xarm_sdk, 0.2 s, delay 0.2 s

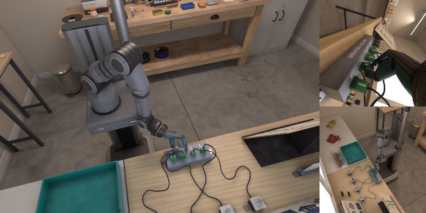R 377 292 65, 86 8 -50, -1 99 13, 7, tips 13 27 104, 13 54 105, 5 38 53. Base. Camera 742 150 783, -67 12 -73, 24 97 -7
arm.set_servo_cartesian([376.6, 291.7, 64.8, 164.9, 58.8, 167.9])
arm.set_gripper_position(71)
arm.move_thumb(13.1, 26.5, 104.2)
arm.move_index(12.6, 54.1, 105.4)
arm.move_middle(5.3, 37.6, 52.8)
base.move(0.0, 0.0, 0.0)

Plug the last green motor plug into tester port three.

arm.set_servo_cartesian([375.7, 292.2, 57.2, 165.4, 58.9, 167.5])
arm.set_gripper_position(0)
arm.move_thumb(17.1, 52.6, 92.6)
arm.move_index(18.5, 25.2, 91.5)
arm.move_middle(5.2, 37.5, 53.0)
